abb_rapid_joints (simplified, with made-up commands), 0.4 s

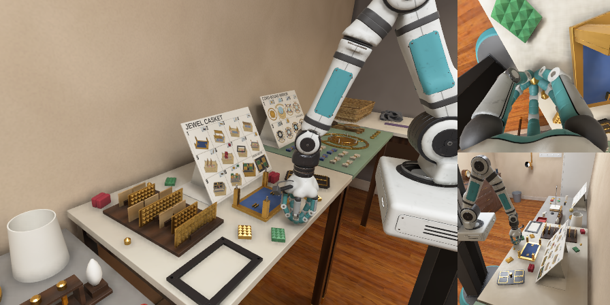R joints -6 19 144 0 17 96, 368 32 26, -1 0 -100, 0 -100 0, 12, tips 0 -13 147, 13 -4 146, 9 12 147, -8 12 147, -12 -4 146. Torso joints 665. Base. Camera 290 831 518, 35 -87 -35, -92 -38 5
MoveAbsJ [-5.9,19.1,143.7,-0.4,17.4,96.4], v10, fine, tool0;
g_MoveTo 11.9;
Set_thumb [0.0,-12.5,147.1];
Set_index [13.2,-3.6,146.3];
Set_middle [8.5,12.1,147.2];
Set_ring [-8.5,11.8,146.8];
Set_little [-12.3,-4.2,146.0];
Set_torso [665.1];
Set_base [0.0,0.0,0.0];

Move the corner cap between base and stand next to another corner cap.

MoveAbsJ [-5.8,21.3,143.4,-0.3,15.4,96.2], v30, fine, tool0;
g_MoveTo 10.1;
Set_thumb [0.0,8.1,134.1];
Set_index [-13.5,4.3,126.4];
Set_middle [-8.7,-13.8,125.2];
Set_ring [9.1,-12.0,126.0];
Set_little [12.7,5.7,127.0];
Set_base [-0.2,0.0,0.0];
